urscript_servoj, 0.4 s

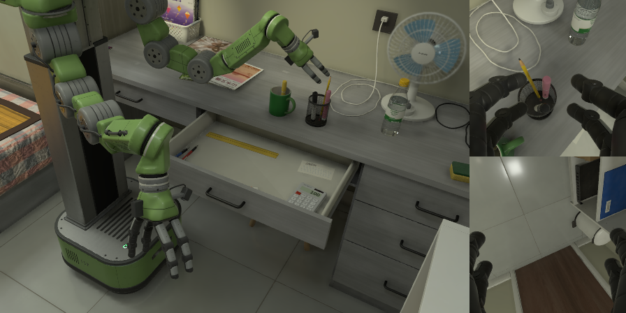R joints 24 41 40 38 129 117 128, 670 -518 286, 27 -35 -90, 92 -19 35, 126, tips 18 -74 147, 18 74 147, -18 74 147, -18 -74 147. L joints 7 17 52 66 115 117 -104, 669 381 345, 52 50 -69, 70 -71 0, 46, tips 18 32 147, 18 -30 147, -18 -31 147, -18 31 147. Torso joints 551. Camera 1073 -966 997, -38 71 -60, 87 49 4
servoj([0.4212, 0.7237, 0.6916, 0.6555, 2.2509, 2.0345, 2.2321]) # right
rq_move(0) # right
set_thumb([0.018, -0.074, 0.147]) # right
set_index([0.018, 0.074, 0.147]) # right
set_middle([-0.018, 0.074, 0.147]) # right
set_ring([-0.018, -0.074, 0.147]) # right
servoj([0.1262, 0.3016, 0.9125, 1.1472, 2.0091, 2.0362, -1.8098]) # left
rq_move(162) # left
set_thumb([0.018, 0.032, 0.147]) # left
set_index([0.018, -0.030, 0.147]) # left
set_middle([-0.018, -0.031, 0.147]) # left
set_ring([-0.018, 0.031, 0.147]) # left
set_torso([0.551])

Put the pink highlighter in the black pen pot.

servoj([0.4207, 0.7257, 0.6890, 0.6543, 2.2519, 2.0324, 2.2338]) # right
servoj([0.0767, 0.2109, 1.0060, 1.1981, 1.9112, 2.1426, -1.8655]) # left
rq_move(153) # left
set_thumb([0.018, 0.033, 0.147]) # left
set_index([0.018, -0.033, 0.146]) # left
set_middle([-0.018, -0.033, 0.147]) # left
set_ring([-0.018, 0.033, 0.147]) # left
